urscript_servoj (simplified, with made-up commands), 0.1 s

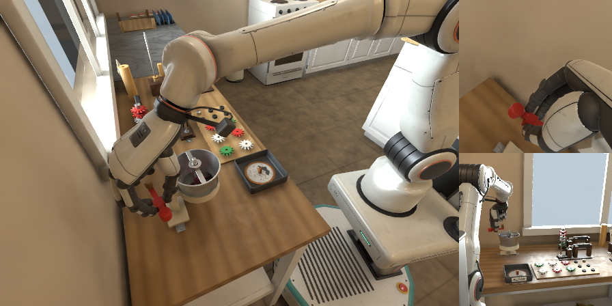R joints 5 18 86 11 52 -56, 726 20 1010, 1 0 -100, 92 40 1, 17, tips 22 47 176, 33 86 177, 9 86 178, -14 60 80, -31 60 72. Torso joints 416. Camera 623 316 1414, -13 -71 -70, -98 19 -1
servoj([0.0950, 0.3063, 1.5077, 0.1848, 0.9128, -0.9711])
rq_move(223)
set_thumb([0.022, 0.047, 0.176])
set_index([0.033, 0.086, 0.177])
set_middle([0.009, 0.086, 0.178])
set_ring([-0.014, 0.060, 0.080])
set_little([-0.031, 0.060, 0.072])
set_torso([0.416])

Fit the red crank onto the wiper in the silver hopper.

servoj([0.1581, 0.2317, 1.5366, 0.1753, 0.9978, -1.0341])
rq_move(251)
set_thumb([0.022, 0.057, 0.173])
set_index([0.033, 0.081, 0.176])
set_middle([0.009, 0.081, 0.176])
set_ring([-0.014, 0.060, 0.079])
set_little([-0.030, 0.059, 0.072])
